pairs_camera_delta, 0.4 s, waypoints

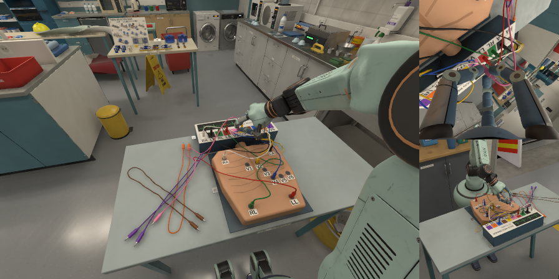R 122 -60 635, -52 24 82, -56 -82 -12, 12, tips 0 -20 146, 11 2 146, -11 1 145. Base. Head -13 46. Camera 587, 0 -70 -72

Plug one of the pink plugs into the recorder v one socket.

position x=+5 y=-7 z=+45 rotation rx=+4.2 ry=-9.2 rz=-1.4 grip=-12 thumb thumb_x=+0 thumb_y=+0 thumb_z=+0 index index_x=-17 index_y=-2 index_z=-8 middle middle_x=+17 middle_y=-2 middle_z=-9 | base forward=+0 left=+0 turn_left=+0.0 | head pan=+0.1 tilt=+0.0
